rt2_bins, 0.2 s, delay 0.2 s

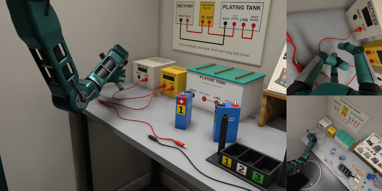R 539 222 71, 65 32 -69, 54 -84 12, 30, tips 0 30 106, 17 10 153, -17 10 152. Base. Camera -183 -644 437, 67 66 -35, 70 -71 0

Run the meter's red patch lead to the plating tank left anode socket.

0 108 140 127 146 181 105 204 128 128 128 128 128 128 128 128 128 128 128 128
